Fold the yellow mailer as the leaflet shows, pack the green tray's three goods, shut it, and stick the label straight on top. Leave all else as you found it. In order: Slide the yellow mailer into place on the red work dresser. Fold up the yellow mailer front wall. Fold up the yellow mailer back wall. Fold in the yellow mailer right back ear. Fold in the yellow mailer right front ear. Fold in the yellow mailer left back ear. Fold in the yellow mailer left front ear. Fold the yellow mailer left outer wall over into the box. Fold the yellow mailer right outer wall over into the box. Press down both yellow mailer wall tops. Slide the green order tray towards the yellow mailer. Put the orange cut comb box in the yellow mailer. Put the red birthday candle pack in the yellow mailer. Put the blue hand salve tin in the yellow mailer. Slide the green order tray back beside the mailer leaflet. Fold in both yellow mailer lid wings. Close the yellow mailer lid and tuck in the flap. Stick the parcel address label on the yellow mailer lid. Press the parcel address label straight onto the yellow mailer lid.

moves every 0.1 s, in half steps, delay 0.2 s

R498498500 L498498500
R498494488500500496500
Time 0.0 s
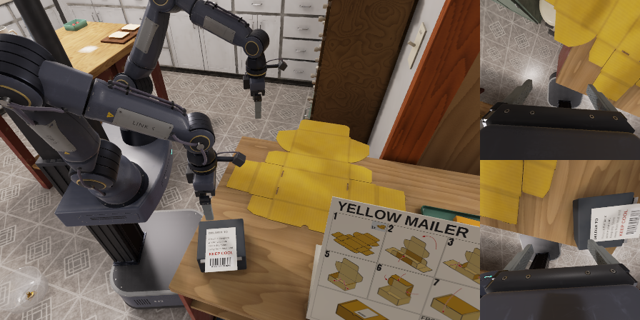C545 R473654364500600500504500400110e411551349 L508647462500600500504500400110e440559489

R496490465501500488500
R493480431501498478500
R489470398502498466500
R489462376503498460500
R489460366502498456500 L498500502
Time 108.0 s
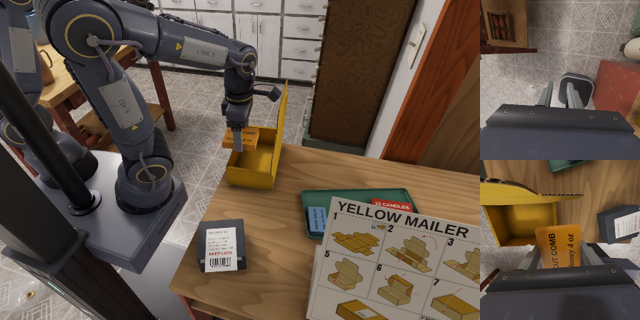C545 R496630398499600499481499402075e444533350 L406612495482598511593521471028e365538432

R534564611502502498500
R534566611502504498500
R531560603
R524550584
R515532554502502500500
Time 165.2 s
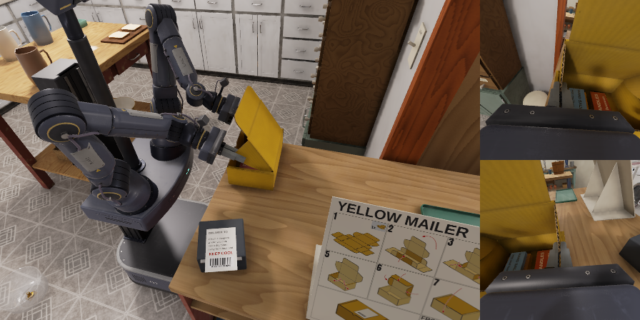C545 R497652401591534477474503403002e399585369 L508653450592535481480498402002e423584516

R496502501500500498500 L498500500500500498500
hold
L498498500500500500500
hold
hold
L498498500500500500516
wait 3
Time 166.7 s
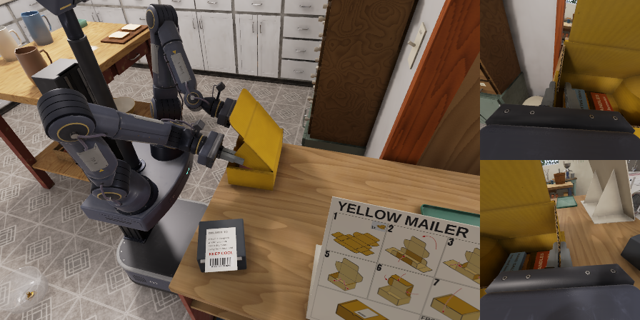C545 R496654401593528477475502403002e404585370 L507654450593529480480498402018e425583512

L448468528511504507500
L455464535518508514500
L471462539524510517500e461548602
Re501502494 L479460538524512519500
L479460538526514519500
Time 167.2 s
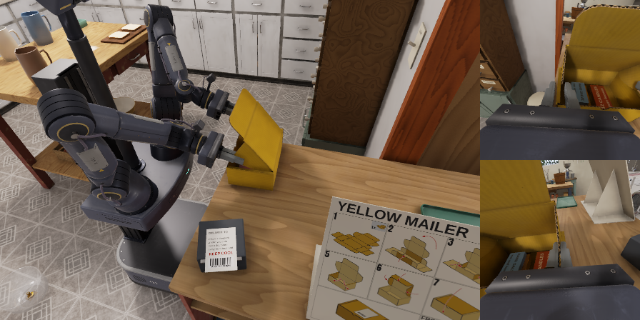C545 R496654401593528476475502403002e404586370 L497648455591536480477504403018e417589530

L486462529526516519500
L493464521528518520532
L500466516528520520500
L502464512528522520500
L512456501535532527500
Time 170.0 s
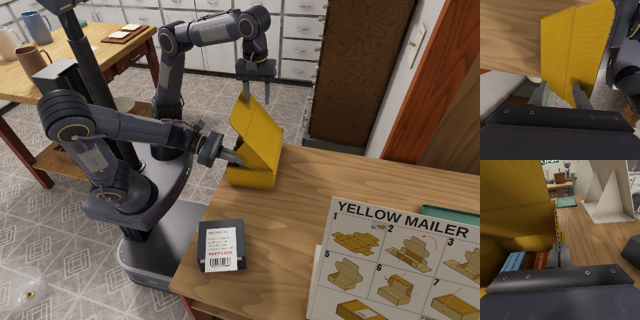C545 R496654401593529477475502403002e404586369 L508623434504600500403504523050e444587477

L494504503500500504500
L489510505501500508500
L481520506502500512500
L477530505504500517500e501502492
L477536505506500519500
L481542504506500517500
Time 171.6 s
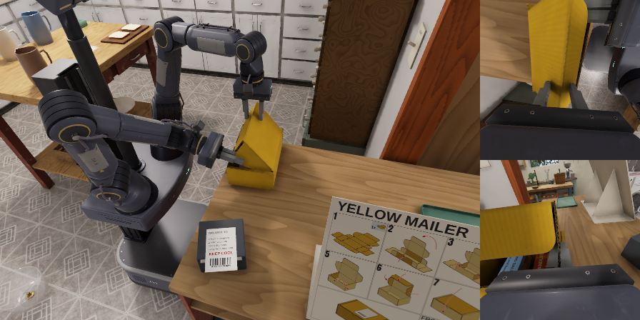C545 R496654401593528477475502403002e405586369 L505639435505600499403505523038e439585481

hold
L500504500
L500504500500500498500
R498498502
L500504500
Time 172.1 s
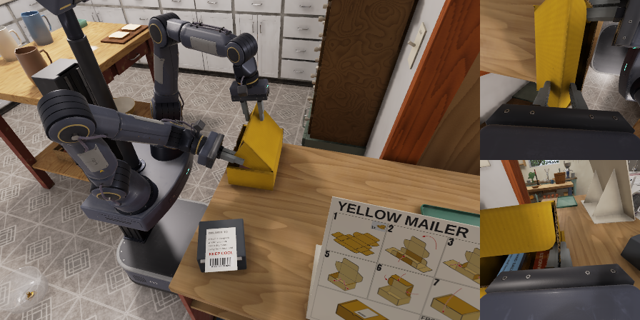C545 R496654401593529477475502403007e404586369 L506640435514599497404515523038e435583485

R498496504
R489494505
R475492505
R459488505500500502500
R446480495499500506500
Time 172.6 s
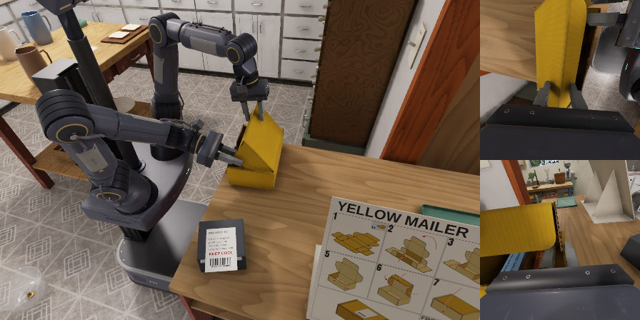C545 R495653401593529477475502403018e403586369 L506640435515599497404515523038e435583485

R442474466498496518500
R447474439497494526500
R462476435499494528500 L498506502499500496500
R478482451501496526500 L496508501499500494496
R489484458501496524500 L496508501499500492500
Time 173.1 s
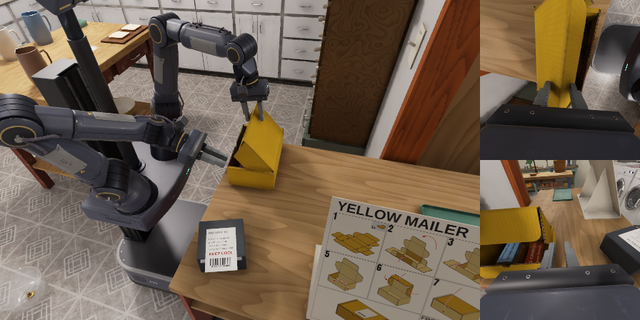C545 R482648393589540479478498403018e377586367 L506640435515599497404516523038e435583485

R493484459501498526500 L494510501497500490500
R505484462507500539500e509502489 L490516503496500481500
R516486470514502552500e552490484 L483524506493500473500
R525488475518504563500 L481532506492500467500
R531490480520506567500 L481534508492500465500
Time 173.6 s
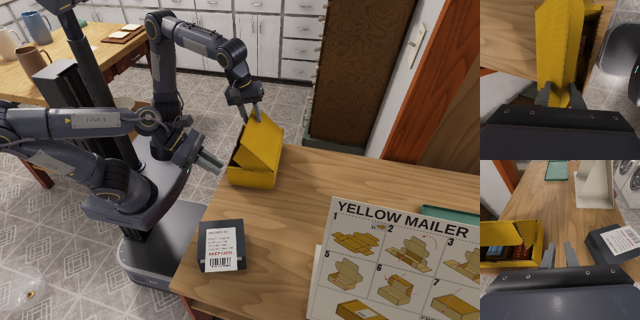C545 R481644382574565482480496402018e364589368 L504643435527596494406528522035e431582490

R528492487517504557500 L483536506492500465500
R519492492513502540500 L483536506490500465508
R509494495507502521500 L481532504493502473500
R502496498 L479526505498502488518
L481518506503500508500
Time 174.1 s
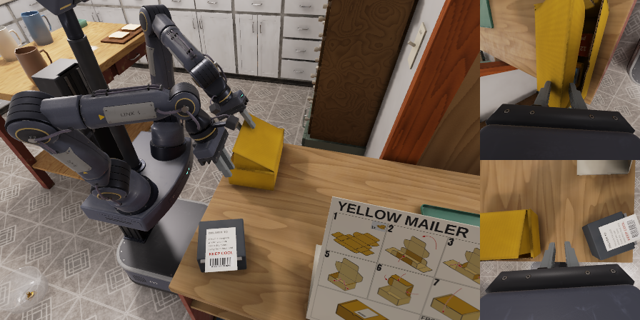C545 R487641378535593492478500402018e388585368 L500652437556582487420558519036e422581503

R498498502500500500500 L481512506506498529506
L479510505509500541500
L479512505511500544500
L481516506511500542500
L483522504509500539500e523502448
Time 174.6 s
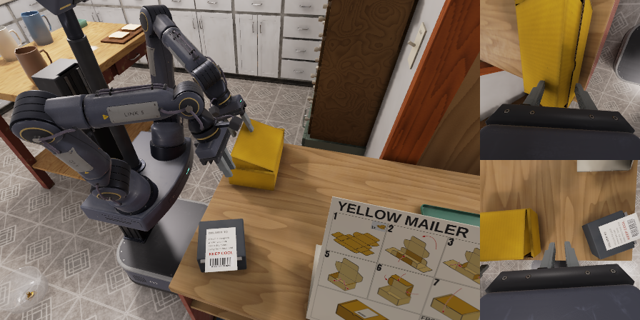C545 R487641377533594493478501403018e391585368 L495656438541591491412542521060e423581503

L488524502506500531500
L492522501504500519500
L496516501503500510500
L498512502
L500506502502500502500
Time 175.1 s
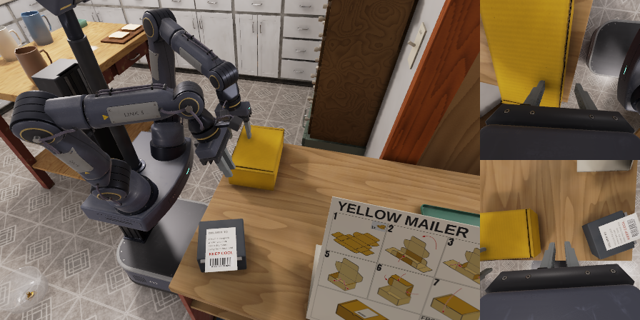C545 R487641377533594493478501403018e391585368 L492662438515599496404516523060e428581493

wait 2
L498502502
hold
R500498500
hold
R500500500
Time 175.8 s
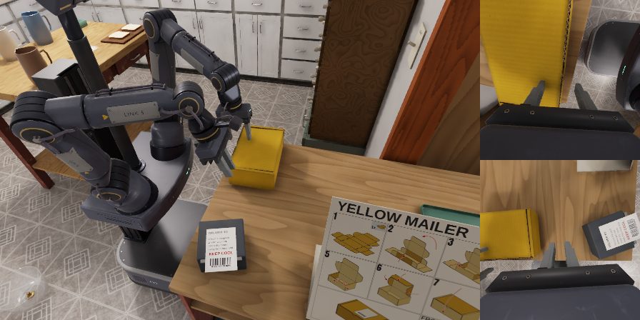C545 R487641377533594493478501403018e391585368 L492663438514599497404514523060e429582491

hold
hold
R498498502
R498498500504498500512 L500498502
R499502494514494504500 L501484504500500502500
R500506482527488507500 L507462505501500506460
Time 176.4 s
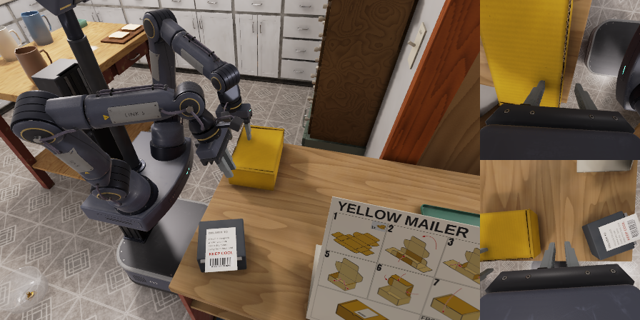C545 R488641377533594493478501403018e391585368 L492663438514599497404514523060e429582491

R502510470547480512500 L515436506499496508460
R503512460565472514500 L531418512497492512460
R505514458571470515500 L556414523492484513500
R505514456573468515500 L577414530488476517460
R505514458571468515500 L587420533486470518464
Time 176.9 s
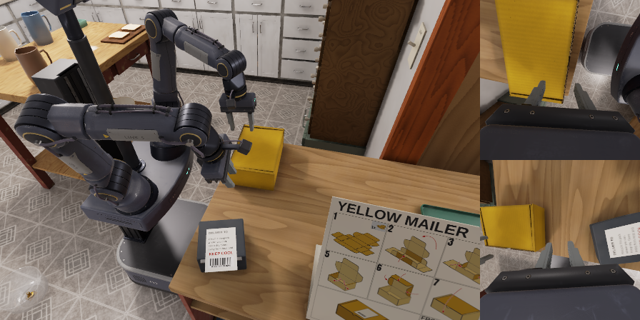C545 R488643372524593527490530405030e397586365 L496651440508600496402509520050e431582491

R503512460565472514500 L583426533486470516500
R500510468551478512500 L567442529488476513500
R498506482533484508500 L542462519493484507500
R497502496516492504500 L517482510
L503494504498498500500
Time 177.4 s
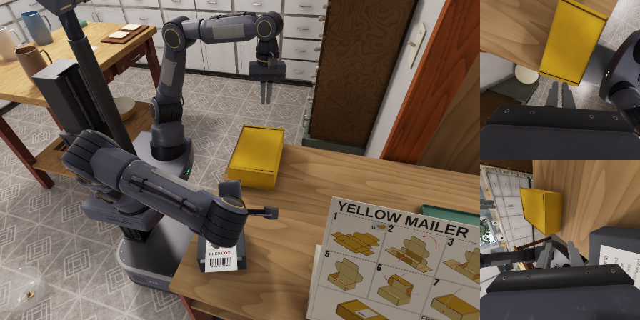C545 R490647360500563578503578437030e421600351 L516631447496599486400495497000e446587484

hold
hold
L500500502
hold
hold
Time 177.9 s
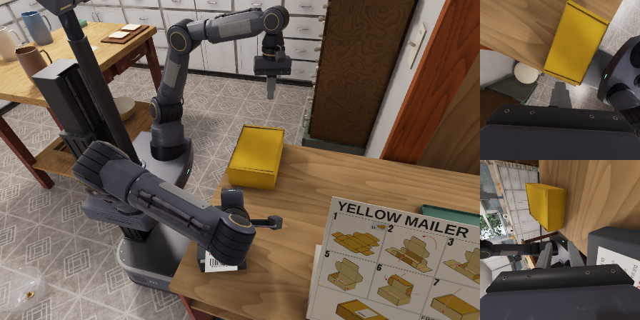C545 R490648359496557582504582443030e424604349 L519629448495599484400494494000e449589484

hold
R500498504
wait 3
B500498500
B501491501
B501478502
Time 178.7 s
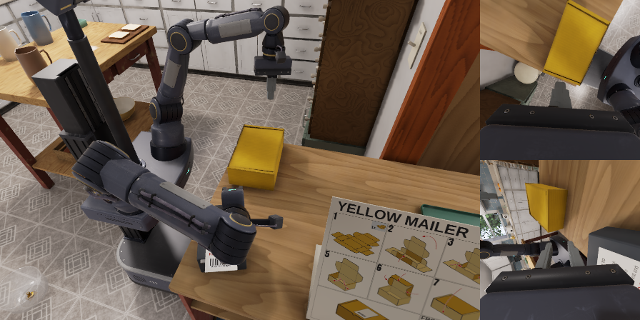C545 R490647360496557582504582443030e424604349 L519629448495599484400494494000e449589483

B502463503
B502451504
B503443505
B504439506
B504438506
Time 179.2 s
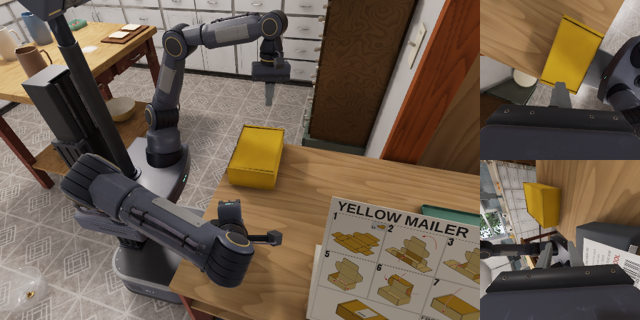C545 R488647347495557582504582443030e422604335 L516629436495598483400494493000e446589470

B503439506
B503447505
B503455504
B502468502
B501481501
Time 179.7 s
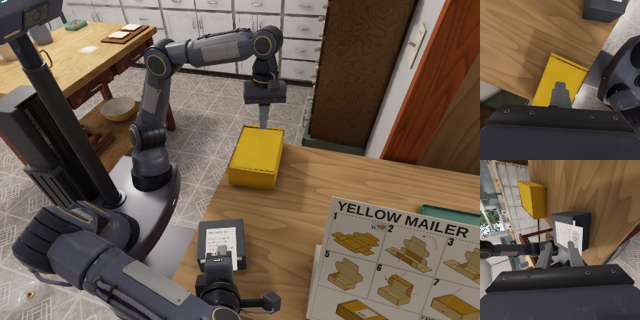C545 R484648318494557582505582443030e418604305 L510629407496599484401494491000e440589441

hold
hold
hold
hold
hold
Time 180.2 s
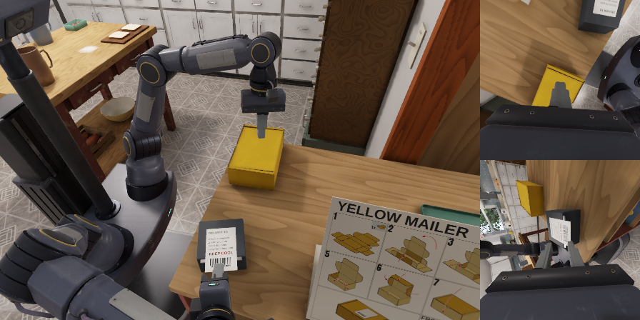C545 R483647310493557582506582443030e417603297 L509629400496599483401494491000e438589432

hold
hold
R498508504510500501500
R497518506524500503500
R497536510544500503500
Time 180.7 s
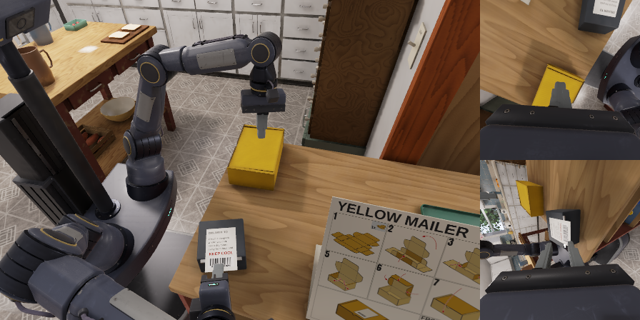C545 R483647310493557582506582443030e417604297 L509629399496599484401494491000e438589432

R498548514558498505500
R498552518560498505500
R498544520554500505500e516572450
R495530528538500503500e502556456
R494516530522500503500e494534471
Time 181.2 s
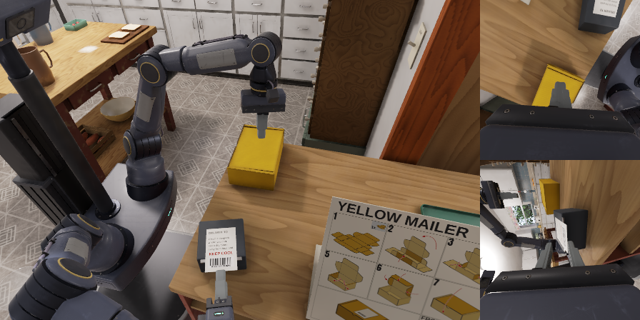C545 R483657313491522597502598478030e423616288 L509629399496599484401494491000e438589432

R496504536510500501500
R496502534506500501500
R497500528
R496500518500500500470
hold
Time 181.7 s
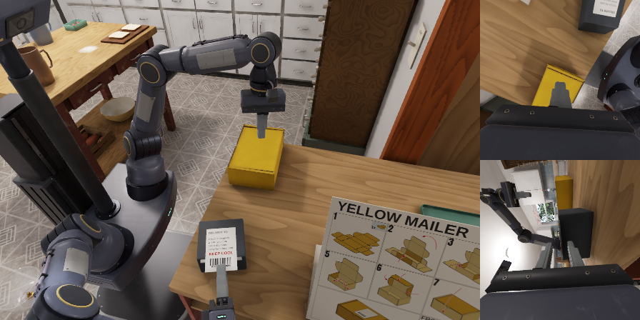C545 R482662320491500600500600500030e423623282 L509629399496599484401494491000e438589432

hold
R500498502
hold
hold
hold
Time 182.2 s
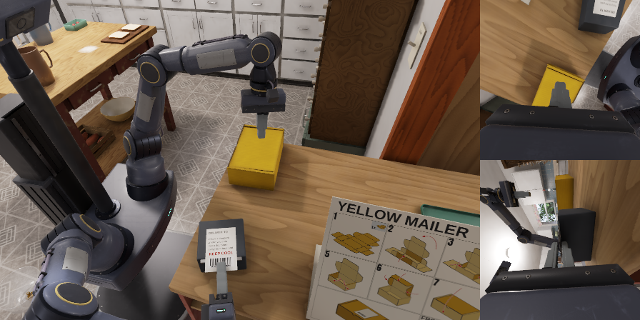C545 R482662322491500600500600500001e422622282 L509629399496599484401494491000e438589432

hold
R498494502
R498486502
R498476502
R498466502
R498452498
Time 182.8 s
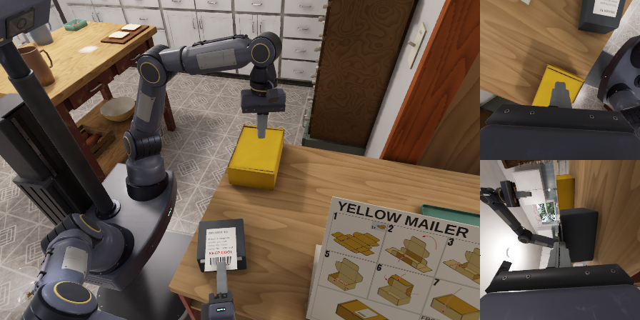C545 R482660322491500600500600500000e422622282 L509629399496599484401494491000e438589432

R500440498
R499428496
R499422496e478486497
R499416494
R499422494e484490498
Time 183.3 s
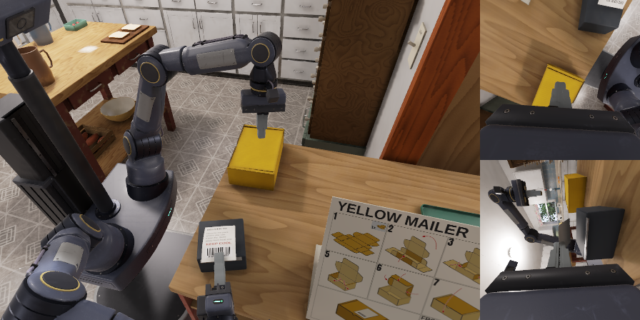C545 R482646321490501600500600499000e419616285 L509629399496599484401494491000e438589432

R498436498e486496496
R498456498
R498478500
R498490502
hold
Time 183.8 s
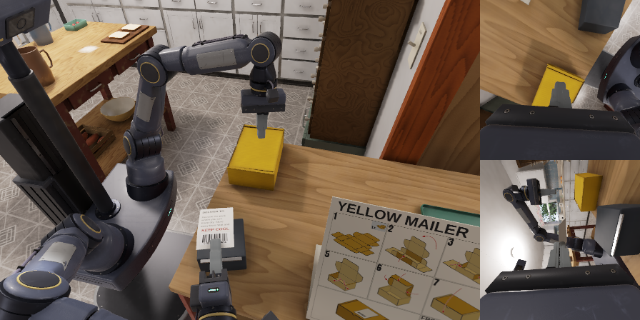C545 R482630320491501600500600499000e414614284 L509629399496599484401494491000e438589432

hold
hold
R501500504
R505500507500502500500
R510498513500504500500
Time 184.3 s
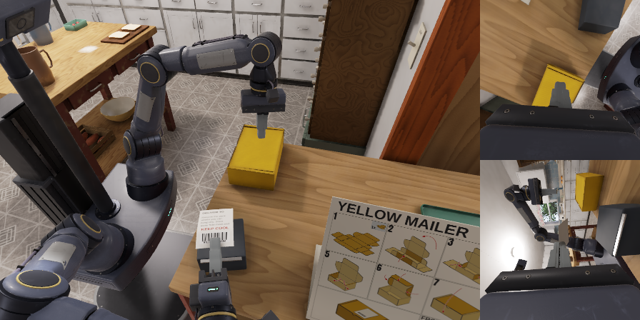C545 R482629320491500600500600500000e414613284 L509629399496599484401494491000e438589432

R516498520500506500500
R523498529500508500500
R528498534498510500500
R533496538498512500500e505498505
R539496543498514500500e506500503
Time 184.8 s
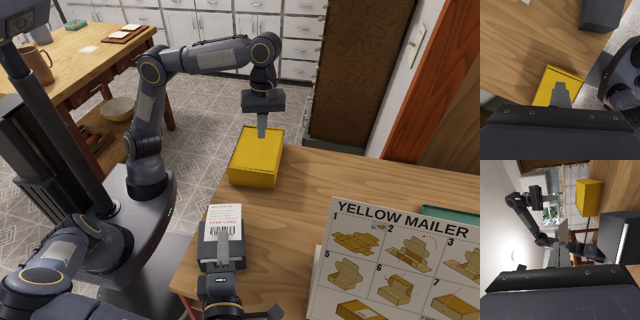C545 R487630325495500600500600500000e415613285 L509629399496599484401494491000e438589432

R544498548498516500500e507498507
R548498554498518500500e509494511
R551498561498520500500e507494511
R553498563498522500500e506492513
R554498565498524500500e508492513
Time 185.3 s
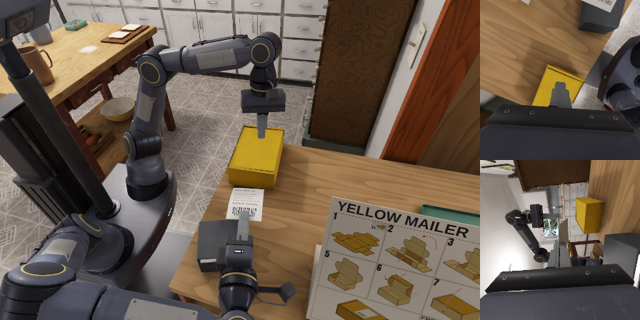C545 R499629337509502600500600498000e417612287 L509629399496599484401494491000e438589432

R554498567498526500500e508492515
R552500567496526501500e506492513
R550502569496528501500e508492513
R548504570498528502500e508492513
R544506566498530502500e509496511
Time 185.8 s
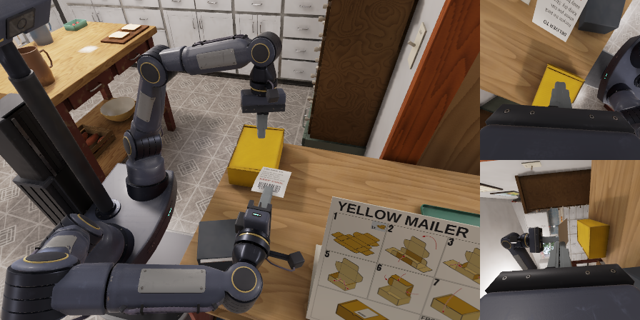C545 R513629354530504595498600496000e419610290 L509629399496599484401494491000e438589432

R540506566496530501500e509498509
R535508561496530501500e509502507
R527510556498530502500e512508501
R522510551498530502500e515518494
R515512544498528502500e520530484
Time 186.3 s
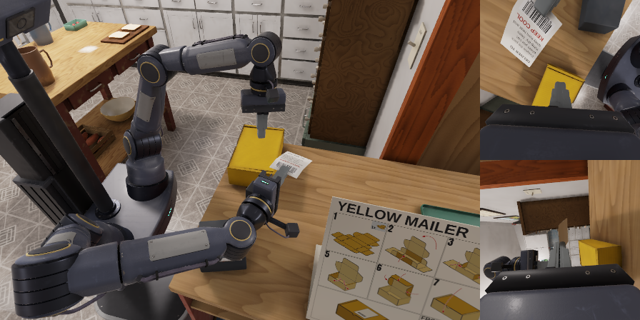C545 R524631371553507584496600494000e421609293 L509629400496599483401494491000e438589432

R509512537498526502500e527546477
R504512533498522502500e534560472
R500512528498522502500
R499510526498522502500
R497512524498524502500e539556497
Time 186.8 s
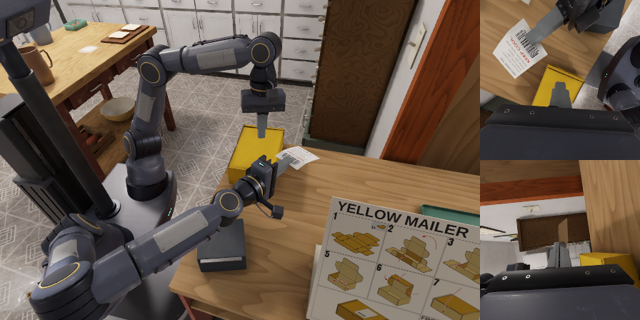C545 R527635382571510570493600493000e427618289 L509629400496599483401494491000e438589432

R493510523498526502500e526516515
R492508519500522500500e506468529
R490508515500518500500e491436539
R489508511500518502500e482422548
R485508510500520502500e476418560
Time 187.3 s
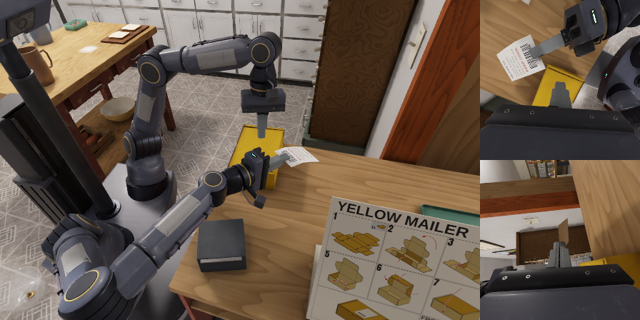C545 R526638387583511554490599494000e434626290 L509629400496599483401494491000e438589432

R481508510498522502500e473416569
R475508505500526502500e475428569
R468506502500532504500e482442566
R458508499500534504500e487458557
R454506494498534504500e493472543
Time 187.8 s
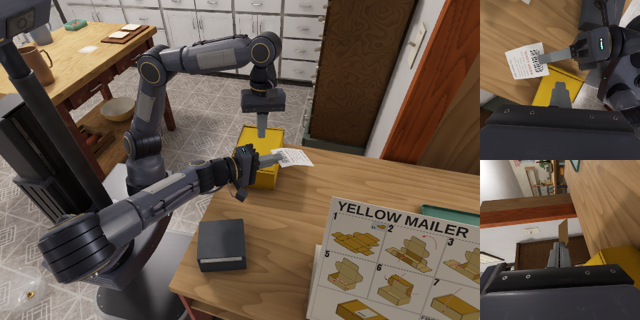C545 R522640389592513536488599496000e429606305 L509629400496599483401494491000e438589432

R451504488500532504500
R449500486500530504500
R448496483500528504500e493486523
R450494482500526504500e496490518
R450492480500524504500e494492513
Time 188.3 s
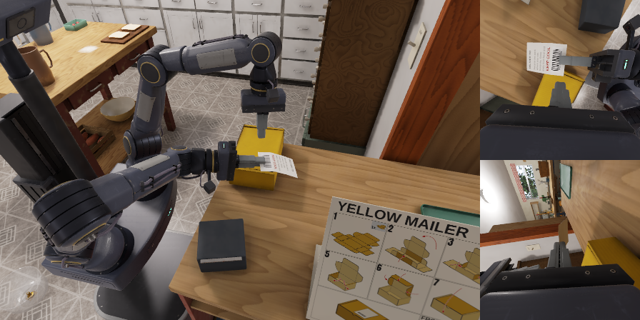C545 R510641386598516508484599500000e425598316 L509629400496599483401494491000e438589432

R452490480500522502500e493492511
R456488482500520502500e493494507
R460488483500518502500e493494505
R464488485500514502500e494494503
R469490488500512502500e494496501
